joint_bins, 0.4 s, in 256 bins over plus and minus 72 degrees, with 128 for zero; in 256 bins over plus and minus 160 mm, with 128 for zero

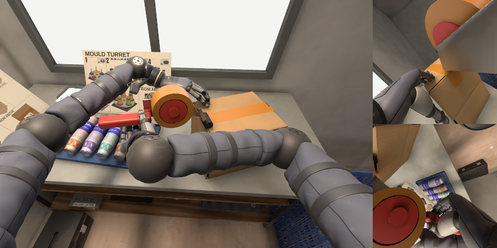R joints 70 1 -80 119 20 -95 -94, 458 150 1061, 93 37 4, -4 21 -98, 18, tips 17 28 125, 21 60 125, 4 63 126, -13 64 120, -27 64 109. L joints 72 24 -67 59 129 -72 -71, 596 16 991, -11 -46 -88, 7 88 -47, 96, tips 15 11 124, 21 -104 125, 4 -105 125, -12 -105 122, -28 -102 103. Torso joints 678. Base. Head 4 46. Camera 128 6 1391, 70 4 -72, 6 -100 0

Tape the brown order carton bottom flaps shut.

132 121 113 120 127 121 124 8 128 128 128 128 128 128 128 128 128 128 128 128 128 128 128 128 128 128 128 128 128 128 226 128 128 128 128 128 128 128 128 128 128 128 128 128 128 128 128 128 128 128 128 128
